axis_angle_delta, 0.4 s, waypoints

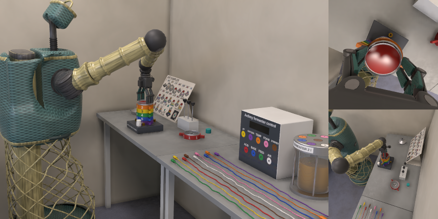R 604 -62 195, 0 0 -100, 14 -99 0, 86. Base. Camera -619 -2487 780, 48 85 -23, 87 -49 2

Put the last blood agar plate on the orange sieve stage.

position: 0.0 0.0 -0.6; rotation: 0.37 0.11 -0.92 0.1; gripper: 8.4
base: 0.0 0.0 0.0
